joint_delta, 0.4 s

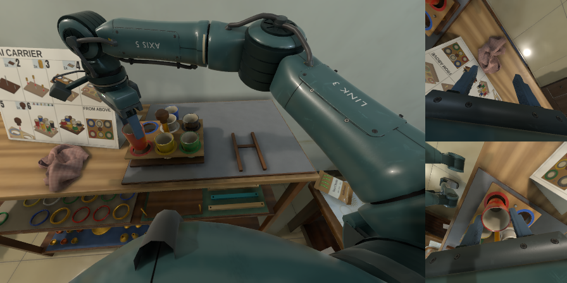R joints 103 -7 -92 64 -77 92 -53, 465 107 935, 0 1 -100, 83 56 1, 51. L joints 103 66 -72 96 -82 111 -119, 444 367 1036, 12 -6 -99, -48 87 -11, 70. Torso joints 282. Base. Head -14 46. Camera 108 -20 1211, 67 -17 -72, -25 -97 0

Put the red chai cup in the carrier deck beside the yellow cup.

R491502495505494491502490 E500500
